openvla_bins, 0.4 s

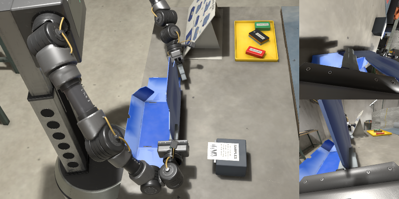R 97 110 1424, 10 -75 65, 97 -7 -23, 2. L 155 -100 1669, 30 95 -6, -14 -2 -99, 0. Base. Camera 1259, -11 -66 -75

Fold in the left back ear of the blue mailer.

128 128 128 128 128 128 0 132 129 128 128 128 128 1 128 128 128
